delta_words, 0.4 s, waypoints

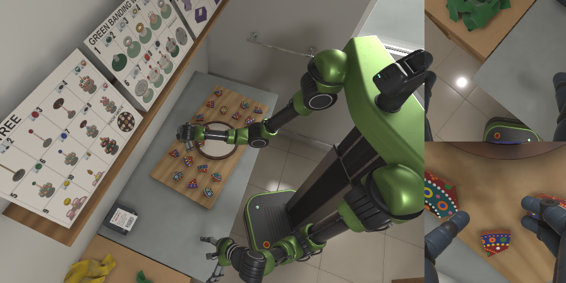R -147 1288 751, 1 100 -1, 49 -1 -87, 56, tips 0 -37 145, 12 36 147, -12 36 147. L -14 1042 114, -56 82 -13, -22 0 98, 126, tips 0 75 145, 12 -74 147, -12 -74 147. Base. Camera 1357, 0 86 51, 100 0 0

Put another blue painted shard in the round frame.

R left 71 down 10 near 36 cw 2 open 1t500499500i500500500m500501500 L right 0 tipaway 0 B500500500
